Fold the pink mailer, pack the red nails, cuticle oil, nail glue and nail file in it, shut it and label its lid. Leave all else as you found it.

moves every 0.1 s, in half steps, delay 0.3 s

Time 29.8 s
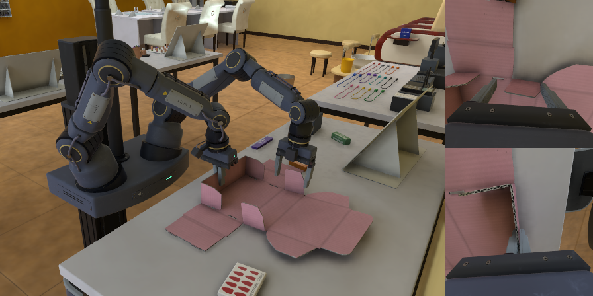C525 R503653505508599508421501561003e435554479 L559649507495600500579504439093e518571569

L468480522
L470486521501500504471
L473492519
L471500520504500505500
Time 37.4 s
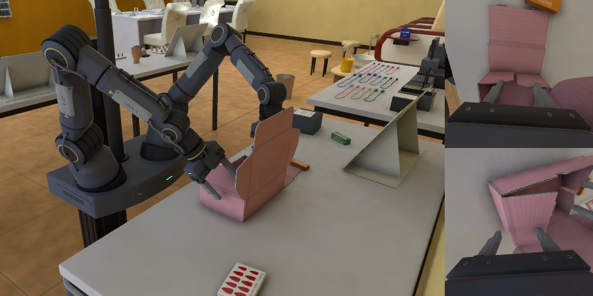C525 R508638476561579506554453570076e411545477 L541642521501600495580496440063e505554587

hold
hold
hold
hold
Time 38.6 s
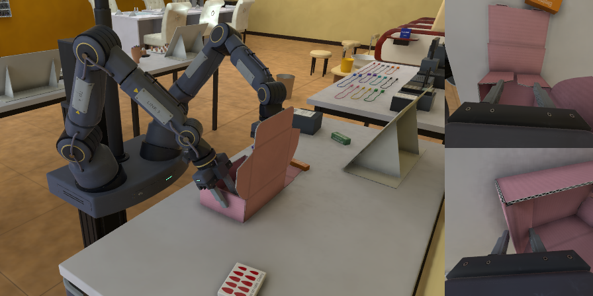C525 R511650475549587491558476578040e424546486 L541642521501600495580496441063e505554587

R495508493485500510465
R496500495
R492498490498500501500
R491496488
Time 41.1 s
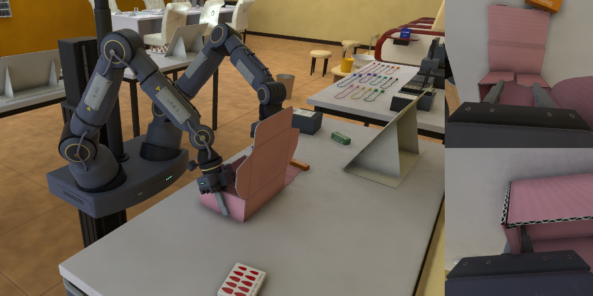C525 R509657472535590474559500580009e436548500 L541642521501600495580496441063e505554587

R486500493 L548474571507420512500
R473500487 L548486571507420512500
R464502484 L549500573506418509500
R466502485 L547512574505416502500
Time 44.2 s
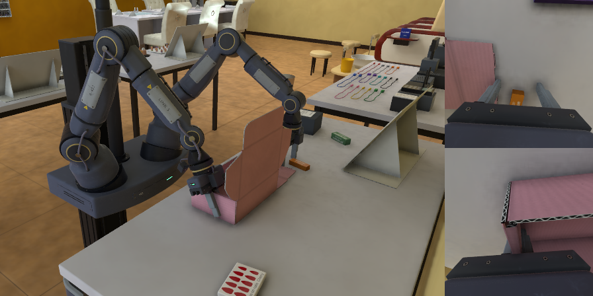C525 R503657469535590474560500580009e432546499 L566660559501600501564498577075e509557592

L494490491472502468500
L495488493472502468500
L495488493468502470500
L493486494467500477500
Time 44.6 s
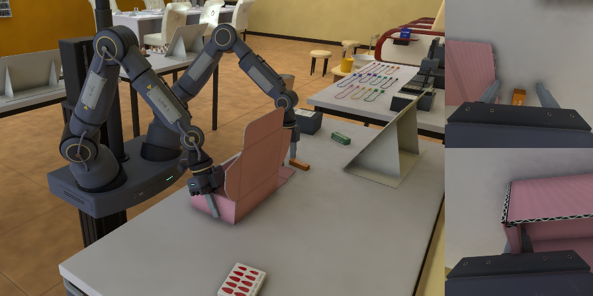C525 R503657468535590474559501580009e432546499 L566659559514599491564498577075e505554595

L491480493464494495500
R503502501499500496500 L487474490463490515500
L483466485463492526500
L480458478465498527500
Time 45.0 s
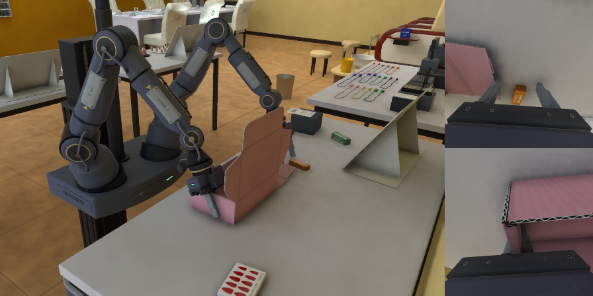C525 R503657468535590474559500581009e431546499 L565657558532590470563504578075e498551605

L477450468468500523500
L472444462470500521500e492502523
L464440452474500517500e484496515
L456442444480500514500
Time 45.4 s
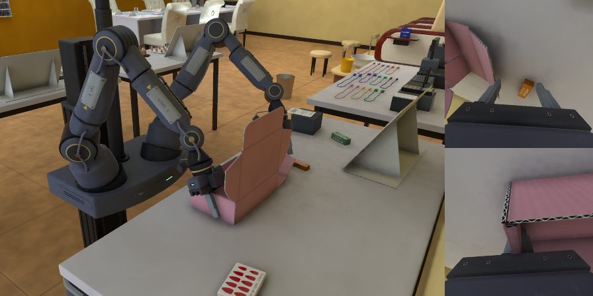C525 R503657468535590474559501581009e431546498 L562649555518584449556534576076e497552615

L446446429483500511500
L440454419488500507500
L436470416493500505500
L435486414
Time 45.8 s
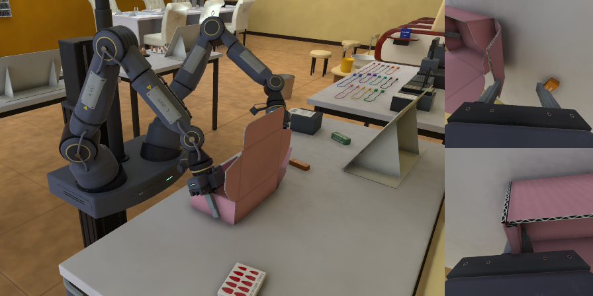C525 R503657468535590474559501581009e432546498 L556639546509577436551551569076e494551618

L441506422504502499500
L446520429507502495500
L459528445511500489500
L468530459516500487500
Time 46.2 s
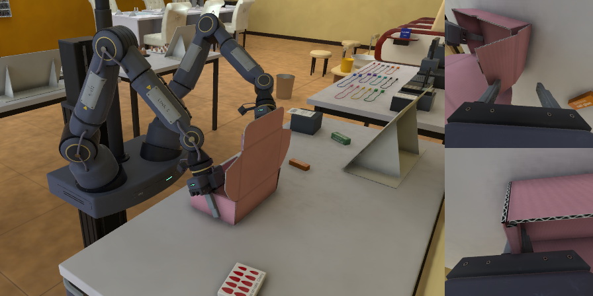C525 R503657468535590474559500581009e431546498 L542632527506573432548557566076e491549615

L480532471522500485500
L490532480522500485476
L498522490513500489500
L502508499505500496500
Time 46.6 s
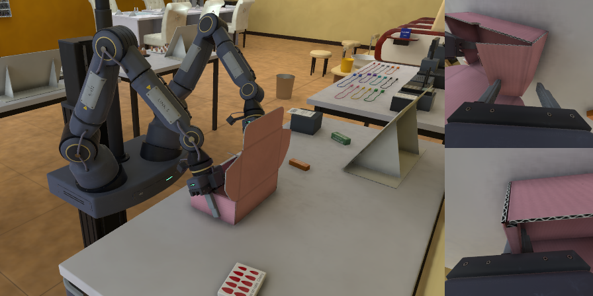C525 R503657468535590474559500581009e431546498 L534638516512579439552547571076e493548607

hold
hold
hold
hold
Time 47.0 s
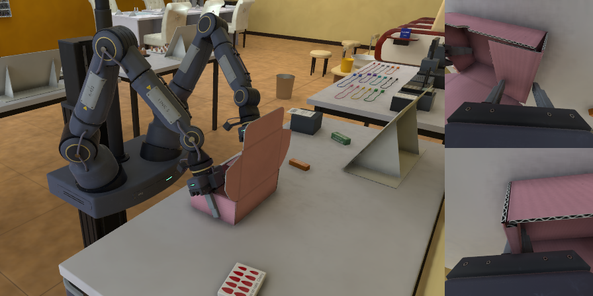C525 R503657468535590474559500581009e431546498 L533642514516582446555538574053e492547600

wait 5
L501518497
L501538493503500497493
L504544494513500490500
L506536498523500482487
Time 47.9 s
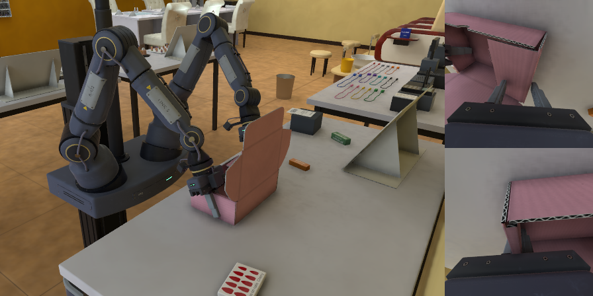C525 R503657468535590474559500581009e431546498 L533642514516582446555538574052e492547600

L508528499528500478500
L509524501529498480482
R503500501 L505518502529500480500
L503514501527500481465
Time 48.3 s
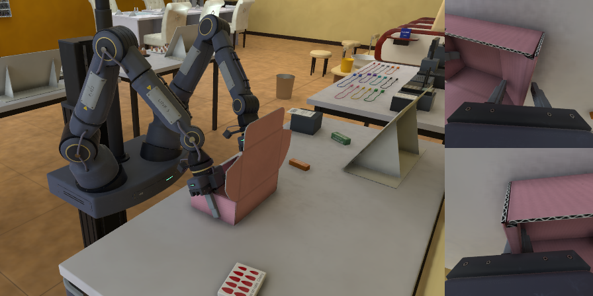C525 R503657468535590474559500581009e432546498 L534650513522586453558528577052e493547591

L505506507516500487500
L502500506
L506496510
L506494510
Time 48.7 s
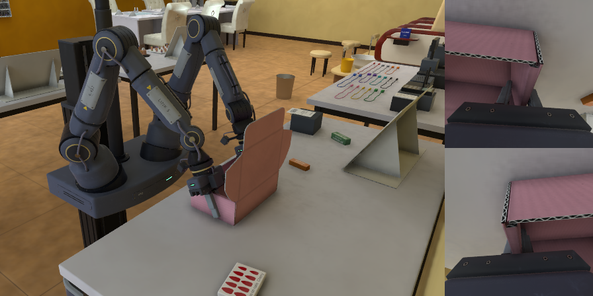C525 R503657468534590474560500580009e432546498 L536653514535589471559503580026e484545575

L501494504
L501492502
hold
hold
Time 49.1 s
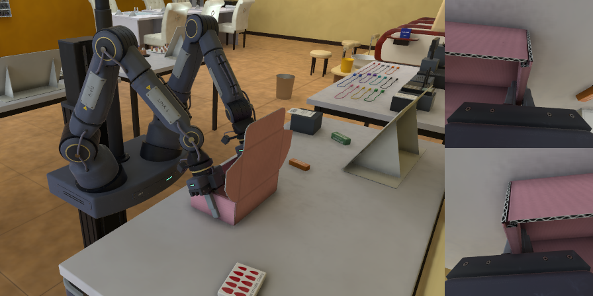C525 R503657468535590474560500580009e431546498 L538653515536589472560501580009e484544575

hold
hold
R500500500497498497507 L496508501499500503507
R500502500 L496520501
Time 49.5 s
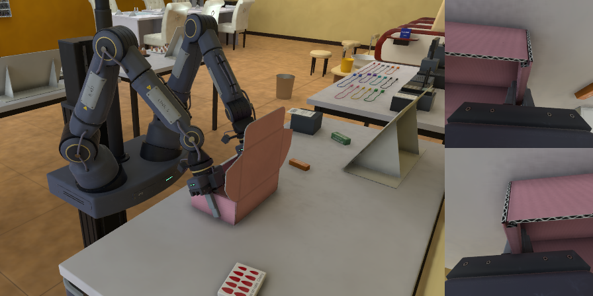C525 R503657468535590474560500580009e431546498 L538652515537589473560499580009e483544575

R500504500 L496528501
R500508500 L496538501
R500514500 L496548501
R500522500 L498544501500500500507
R500526500 L498536501
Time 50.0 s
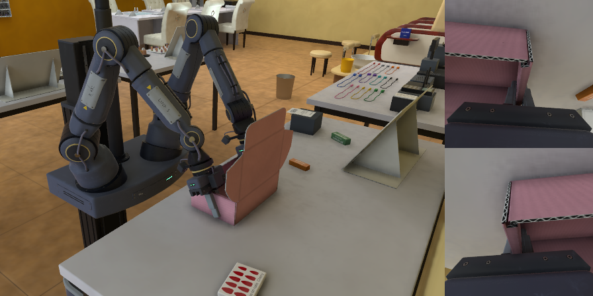C525 R503657468535590474560500580009e432546498 L538653515536589473560500580009e484544575

R500530500 L498534501
L500532500
R500530500
hold
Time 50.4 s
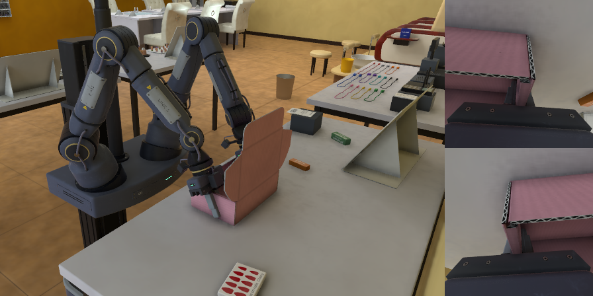C525 R503657468535590474560500580009e432546498 L537657516536590474560500580010e486546571

hold
R500514500497500497500 L501516497
R500500500497500497531 L503502497497500497531
R500498500 L503498497
hold
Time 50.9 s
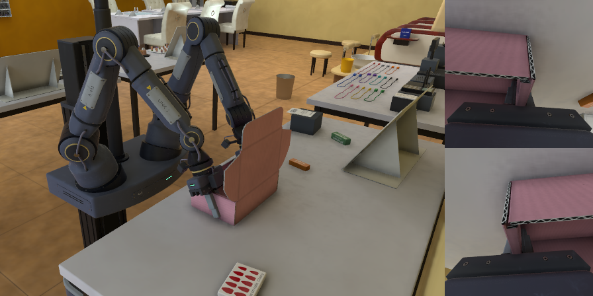C525 R503657468535590474560500580009e432547498 L537657516535590474560500580009e486546572

R500498500
hold
hold
L500502500499500498500
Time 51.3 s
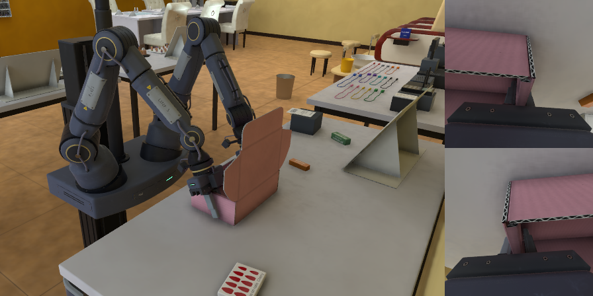C525 R503657468535590473560500580025e431546499 L538657515535590473560500580012e486546573

hold
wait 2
R498466501 L498468501
R498428501500502500516 L499430503500500500516
R490394497 L498396512501500502500
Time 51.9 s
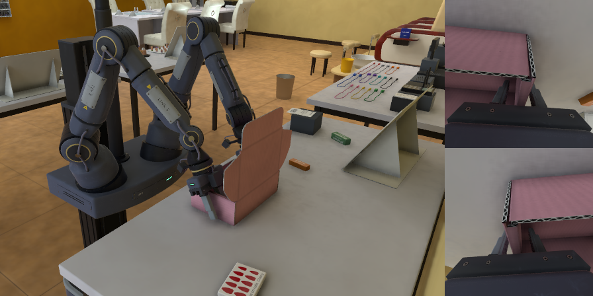C525 R503657468536589473560500580040e431546499 L538657515536589473560500580040e485546572

R473390491504500505500 L500390528504500505500
R437414476510500513500 L505414567510500513500
R404444459515500522500 L508444602516500519500
R405468462515500522500 L508468602516500519500
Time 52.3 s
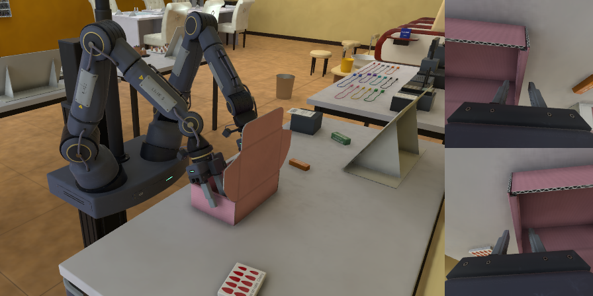C525 R502644468536589473560500580040e421542498 L538644516536589473560500580040e482542583

R424478470513500516500 L506478579513500516500
R457490483 L503490546506500510500
R483498494
R496502501501500502500
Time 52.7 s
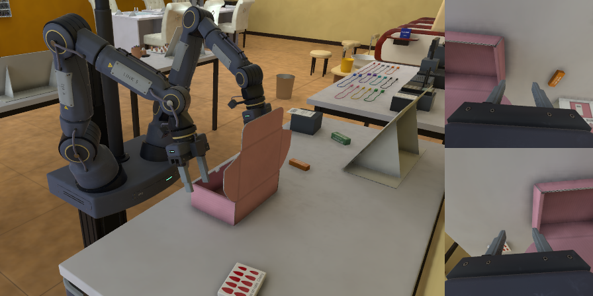C525 R486630462525595481560500580056e403540490 L540630533525595481560500580056e479541599

R498500501
hold
hold
R498492501e504492500 L498492501e501492497
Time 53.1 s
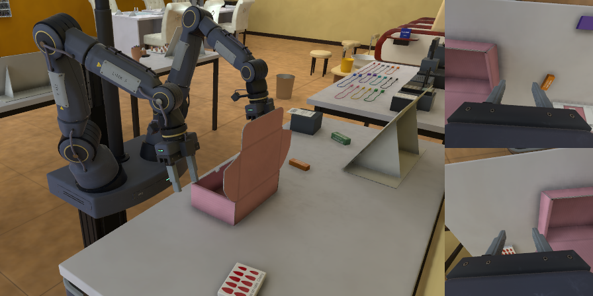C525 R481628459521596484560500580056e399540489 L540629539521596484560501580056e479541602

R498480501e504478500 L498480501e501478497
R498466501e504464500 L498466501e501464497
R498456501e502458499 L498454501e501458497
R498444501e497456499 L498444501e498456501
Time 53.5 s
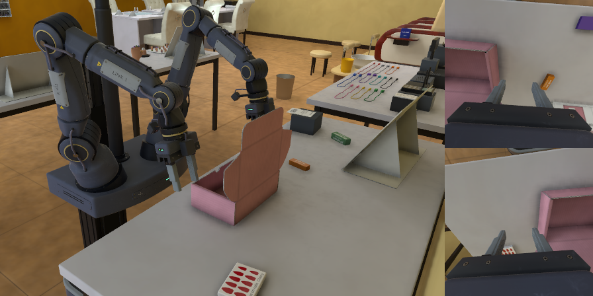C525 R481627459521597485560500580056e400539489 L540627539521596484560500580056e479541601

R498446501e497458499 L499446503e501458502
R499452503e500458500 L499452503e502458499
R498460501e503458501 L498460501e503460497
R498458501e503458501 L497458499500500500500e503458497
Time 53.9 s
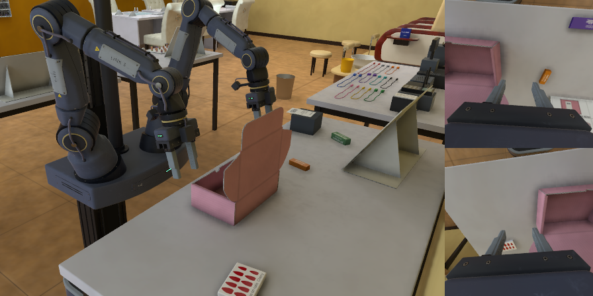C525 R481617459521597485560500580056e399531489 L540617539521596484560500580056e479532602

R498458501e502458499 L498458501e503458497
R498456501e502458499 L498456501e501458497
R498458501e502458499 L498458501e501458497
R498456501e502458499 L498456501e501458497
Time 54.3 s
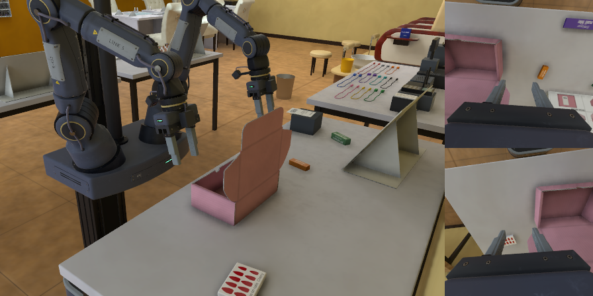C525 R481608459521597485560500580056e399522489 L540608539521597484560500580056e479523602

R498458501e502458499 L498456501e501458497
R498464501e504458500 L498464501e503460497
R498474501e509462501 L499474503e504462494
Le504480494
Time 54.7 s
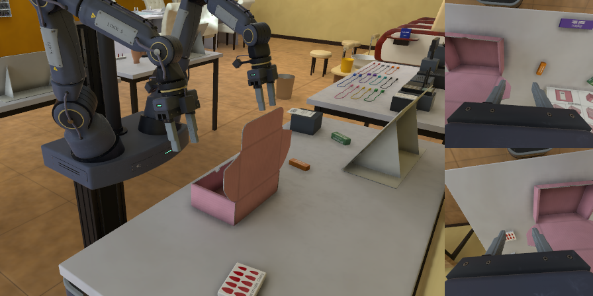C525 R481599459521597485560500580056e399513489 L540599539521597484560500580056e479514602

hold
hold
hold
hold
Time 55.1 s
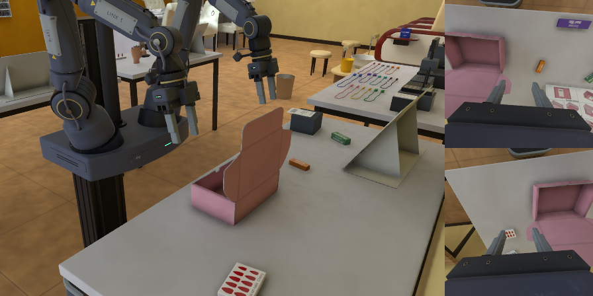C525 R481594459521597485560500580056e400505489 L540595539521596484560500580056e479507601

R504508483500514500540 L520510524500504500500
R511522463500528500540 L548526550500510500500
R519536445500542500540 L569538571500514500500
R521546434500552500540 L580544582500516500500
R522548426500556500536 L585548589500518500500
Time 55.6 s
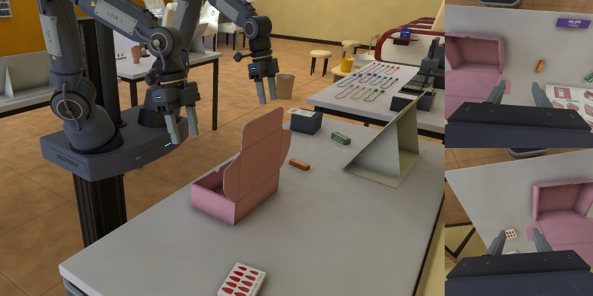C525 R481595458520597484563500578056e401506489 L542596541521597484561500579056e480507601

R522548425500556500500 L584546587500518500500
R520548425498554501500 L582546588501518497500
R519546430497550499500 L578544583501516497500
R519542434499546498500 L575542580500514500500
